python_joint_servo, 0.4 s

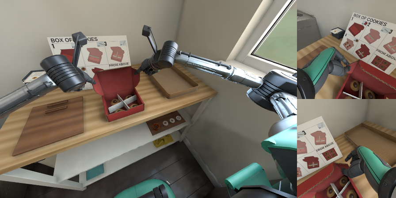R joints 86 60 -73 117 47 -67 124, 590 -150 170, 40 61 -69, 73 -66 -16, 14, tips 15 26 125, 15 68 126, 6 44 74, -10 41 66, -21 40 59. L joints 76 36 -65 119 26 -100 132, 561 71 167, 52 -41 -75, -59 -80 2, 0, tips 15 -38 124, 17 -51 125, 7 -45 63, -10 -42 56, -22 -42 51. Torso joints 228. Base. Camera 144 -30 431, 65 -27 -71, -34 -94 5
right.servo_j([1.493, 1.039, -1.276, 2.040, 0.823, -1.162, 2.156])
right.gripper.move(0.014)
right.move_thumb(0.015, 0.026, 0.125)
right.move_index(0.015, 0.068, 0.126)
right.move_middle(0.006, 0.044, 0.074)
right.move_ring(-0.010, 0.041, 0.066)
right.move_little(-0.021, 0.040, 0.059)
left.servo_j([1.322, 0.634, -1.138, 2.075, 0.447, -1.737, 2.299])
left.gripper.move(0.000)
left.move_thumb(0.015, -0.038, 0.124)
left.move_index(0.017, -0.051, 0.125)
left.move_middle(0.007, -0.045, 0.063)
left.move_ring(-0.010, -0.042, 0.056)
left.move_little(-0.022, -0.042, 0.051)
torso.move(0.228)
base.move(0.000, 0.000, 0.000)

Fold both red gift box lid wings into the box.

right.servo_j([1.513, 1.116, -1.251, 2.097, 0.893, -1.161, 2.059])
right.move_thumb(0.015, 0.027, 0.125)
right.move_index(0.015, 0.067, 0.126)
right.move_middle(0.006, 0.043, 0.074)
right.move_ring(-0.010, 0.040, 0.066)
right.move_little(-0.021, 0.039, 0.060)
left.move_thumb(0.017, -0.060, 0.115)
left.move_index(0.021, -0.029, 0.114)
left.move_ring(-0.011, -0.042, 0.056)
left.move_little(-0.021, -0.042, 0.051)
